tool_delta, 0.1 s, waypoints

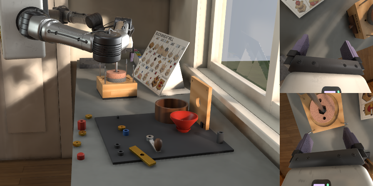R -83 358 1698, -8 90 43, 98 0 18, 90. L -168 383 2044, 47 87 -18, -36 0 -93, 94. Base. Camera 563, 1 30 95, 100 -2 0

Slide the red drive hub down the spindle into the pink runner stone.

R433504484490492523462 L500500499500500501500 B500500500
